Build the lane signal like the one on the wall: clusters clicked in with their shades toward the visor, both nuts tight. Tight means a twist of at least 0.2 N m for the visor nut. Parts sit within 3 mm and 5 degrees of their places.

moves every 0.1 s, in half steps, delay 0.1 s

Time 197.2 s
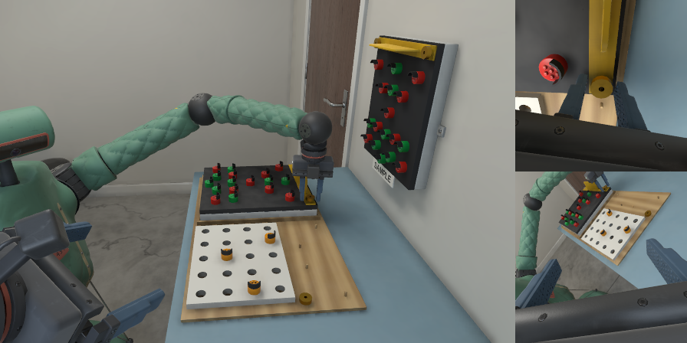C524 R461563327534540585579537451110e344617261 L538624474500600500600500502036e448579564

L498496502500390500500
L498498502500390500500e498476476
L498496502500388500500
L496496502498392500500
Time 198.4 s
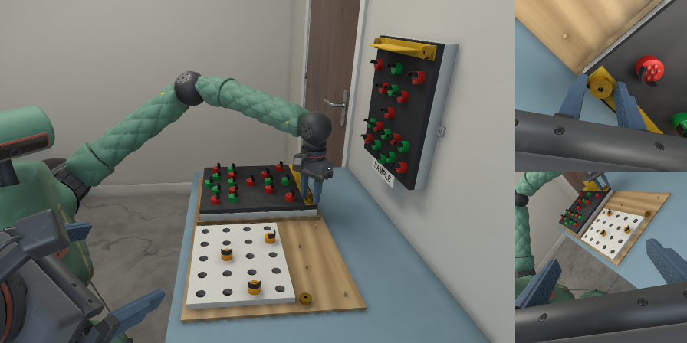C524 R461563327534540585579537451110e344617261 L538624474500600500426500567036e440558555

L498496502500392500500
L498496502500390500500
L498498502500390500500
L498496502500396500500
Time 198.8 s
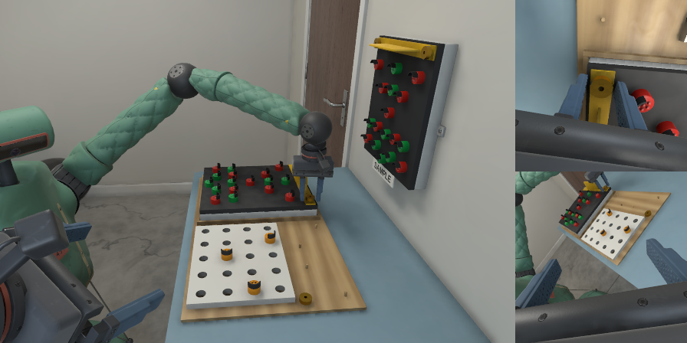C524 R461563327534540585579537451110e344617261 L538624474500600500400500495036e436551549

L498496502500434498500e496484464
L498496502500476498500
L496498500500496500500
L498498502
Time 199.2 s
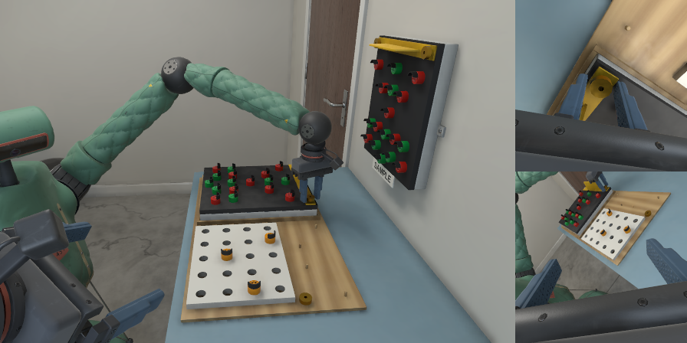C524 R461563327534540585579537451110e344617261 L538624474501600500410501457036e433546544

L498498502
hold
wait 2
L498498504
hold
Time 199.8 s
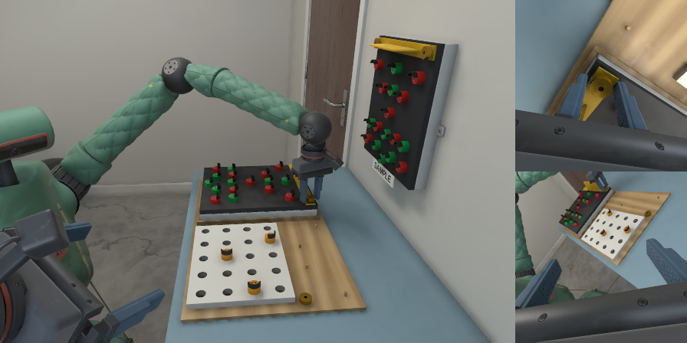C524 R461563327534540585579537451110e344617261 L538624474500600500410500457036e433546543

hold
hold
L498496500500544500486e526536520
L498496500500588500500e538562544
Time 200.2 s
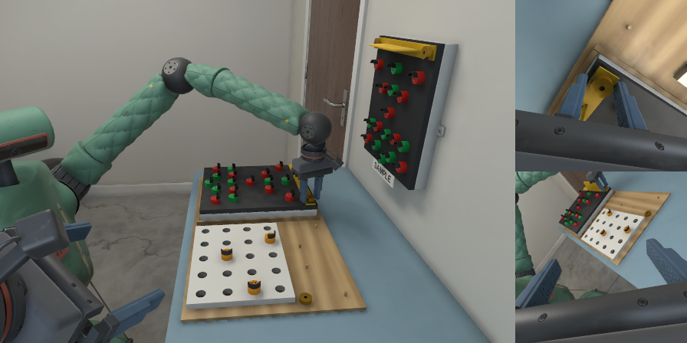C524 R461563327534540585579537451110e344617261 L538624474500600500410500457036e433546544

L500500504500610500500
L498500502500612500500
L498500502500612500500
L498500502500612500500
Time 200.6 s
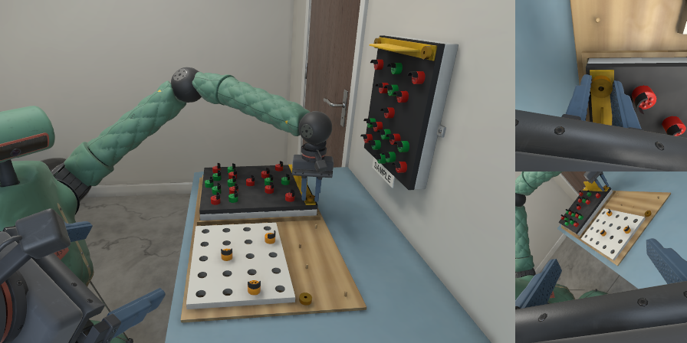C524 R461563327534540585579537451110e344617261 L538624474500600500403500524026e438556553

L498500502500612500500e524542512
L496500502500610500500
L496500502500610500500
L496500502500604500500
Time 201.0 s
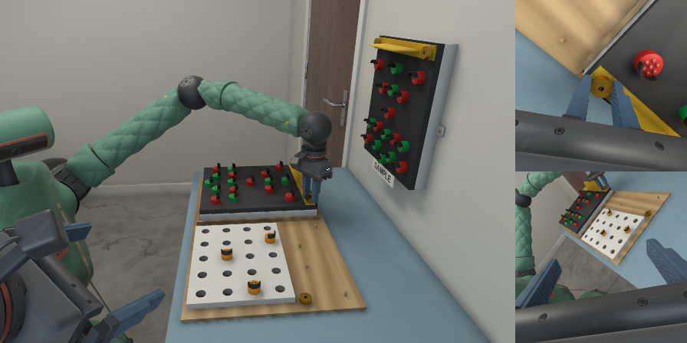C524 R461563327534540585579537451110e344617261 L538624474500600500450500587026e442563558

L496500504500584500500
L496500504500558500500e514522496
L496500504500540500500
L496500504502536500500
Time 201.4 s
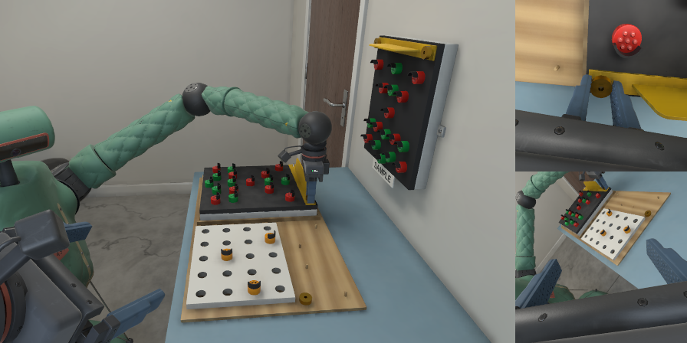C524 R461563327534540585579537451110e344617261 L538624474501600499507501600026e444569561

L498500504502538500500
L498500504500542500500
L498500504500566500500
L498500504502592500500e518528496
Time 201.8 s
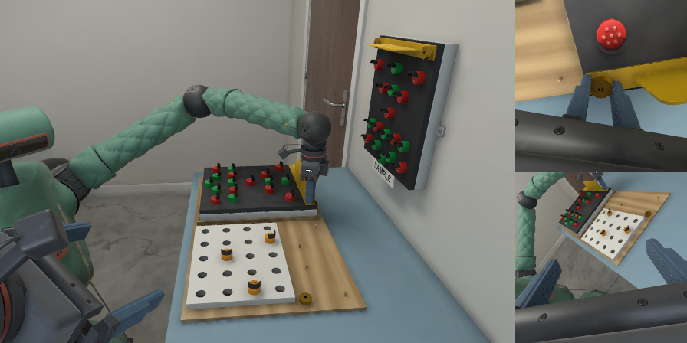C524 R461563327534540585579537451110e344617261 L538624474501600499534500594025e445571562

L498500502502604500500e514516490
L498500502502606500500
L498500502500608500500e516528494
R498496502 L498500502500610500500
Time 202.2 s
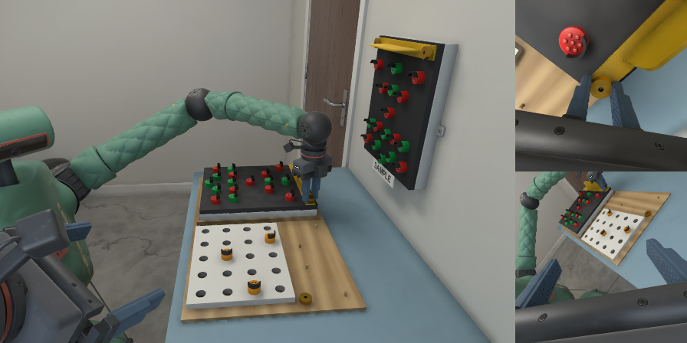C524 R461563327534540585579537451110e344617261 L538624474500600500587500550025e447575563

L498500502500612500500
L498500502500612500500e518532496
L496500500500610500500
L496500500500612500500
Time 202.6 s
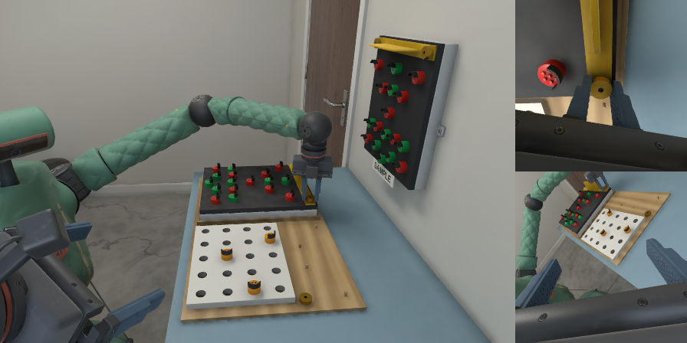C524 R461563327534540585579537451110e344617261 L538624474500600500596500474025e449581564

L496500500500612500500
L496500502500606500500e514526492
L496500502500586500500
L496500502502556500500
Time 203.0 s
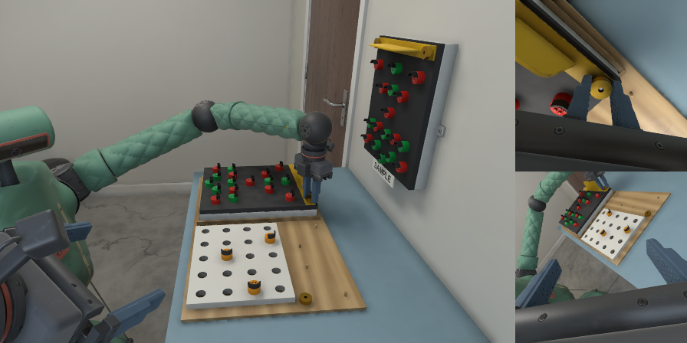C524 R461563327534540585578537451110e344617261 L538624474501600499549499413025e451586566

L494500502502540500500
L494500502502538500500
L494500502500538502500
L494500502500540502500
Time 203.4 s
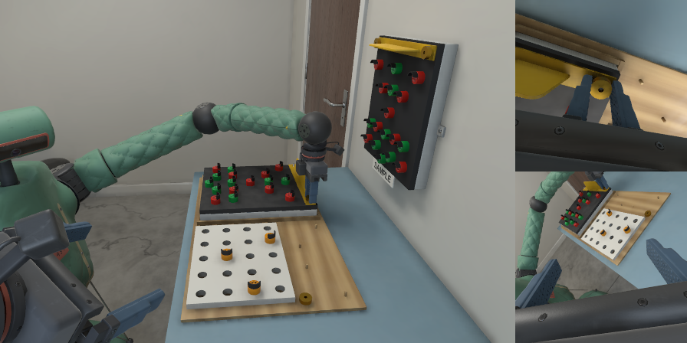C524 R461563327534540585579537451110e344617261 L538624474501600500516499401025e451588566

L494500502502564500500
L494500504502586500500e514520488
L494500504502566502500
hold
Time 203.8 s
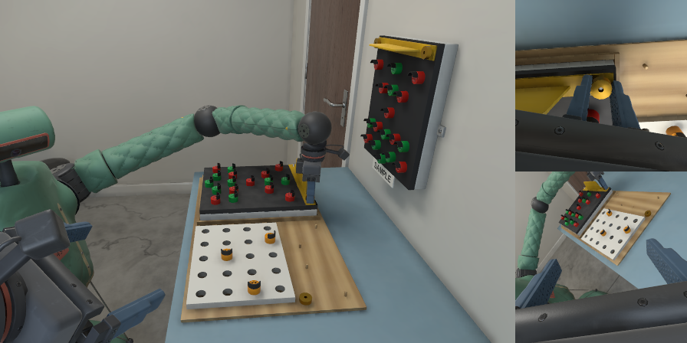C524 R461563327534540585579537451110e344617261 L538624474501600499472500404025e452591566

hold
hold
L498496502500500500500
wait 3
L498498502500500500500
hold
hold
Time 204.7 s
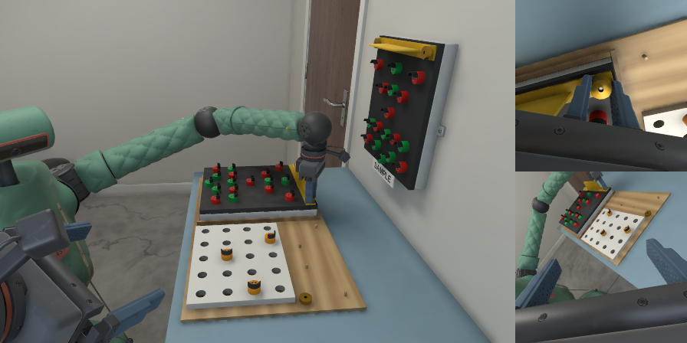C524 R461563327534540585579537451110e344617261 L538624474501600499460500408025e453592566

hold
L496498502502456502511
L496498504500412502500
L496498504500388500500
L496496504500388500500e498480488
